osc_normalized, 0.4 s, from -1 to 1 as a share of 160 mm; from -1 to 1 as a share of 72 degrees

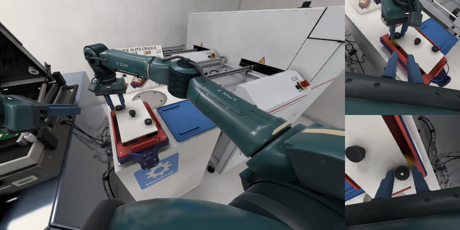R 585 -8 125, -1 0 -100, 27 96 0, 37. L 468 101 227, 53 -65 -55, -77 -64 1, 20. Base. Head -27 40. Camera 105 -38 428, 68 -34 -65, -45 -89 0

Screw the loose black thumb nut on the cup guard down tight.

[0.002, -0.002, 0.000, -0.003, -0.006, -0.436, 1.00, 0.000, 0.000, 0.000, 0.000, 0.000, 0.000, 0.64, 0.000, 0.000, 0.000, 0.000, 0.000]
